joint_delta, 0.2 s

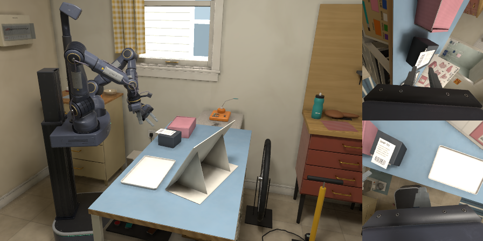R joints 43 7 42 121 -34 45 18, 391 -274 211, 21 0 -98, -1 -100 -1, 0. L joints -11 50 7 125 -12 -40 88, 472 -46 121, 61 -59 -52, 63 -4 78, 30. Torso joints 563. Base. Camera 432 -1807 776, 11 93 -34, 99 -12 1

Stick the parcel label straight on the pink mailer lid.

R500500500500501500499500 L496513502498513476501500 B500500500
